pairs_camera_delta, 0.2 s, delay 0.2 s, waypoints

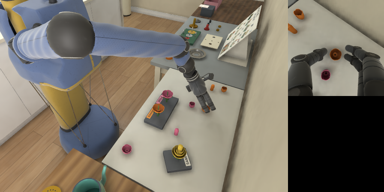R 322 38 953, 54 67 52, 2 60 -80, 53, tips 0 -38 177, 15 37 178, -15 37 178. Base. Camera 749, 0 -71 -70

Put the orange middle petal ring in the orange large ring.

position x=-1 y=+12 z=+12 rotation rx=+0.0 ry=+0.4 rz=+0.3 grip=-7 thumb thumb_x=+0 thumb_y=+5 thumb_z=+0 index index_x=+0 index_y=-2 index_z=-1 middle middle_x=+0 middle_y=-3 middle_z=+0 | base forward=-1 left=+0 turn_left=+0.0
